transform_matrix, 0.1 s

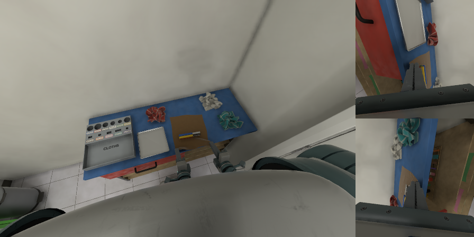R 354 -288 820, 88 1 -47, -47 0 -88, 2. L 357 -61 819, 88 0 -47, 47 0 88, 2. Base. Head -12 58. Camera 118 -16 1595, 52 -11 -85, -21 -98 0
right matrix: 0.006 -0.466 0.885 0.354 -1.000 0.004 0.009 -0.288 -0.007 -0.885 -0.466 0.820; gripper: 0.002
left matrix: -0.002 0.473 0.881 0.357 1.000 -0.004 0.004 -0.061 0.006 0.881 -0.473 0.819; gripper: 0.002
base: 0.000 0.000 0.000
head: -0.210 1.014

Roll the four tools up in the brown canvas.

right matrix: 0.006 -0.468 0.884 0.353 -1.000 0.003 0.008 -0.289 -0.007 -0.884 -0.468 0.821; gripper: 0.000
left matrix: 0.000 0.477 0.879 0.357 1.000 -0.005 0.003 -0.061 0.005 0.879 -0.477 0.819; gripper: 0.000
